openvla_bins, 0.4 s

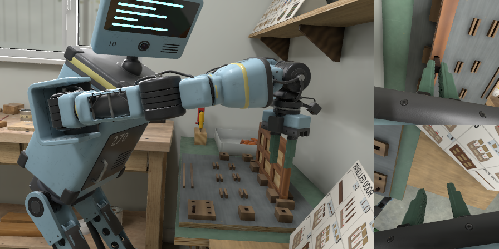R 233 90 859, -6 98 18, 57 18 -80, 35. L 354 4 1309, -6 98 18, -100 -6 -1, 9. Base. Camera 504, 6 -98 -18

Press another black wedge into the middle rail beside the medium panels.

128 128 128 128 128 128 82 127 143 131 128 128 128 0 128 128 128
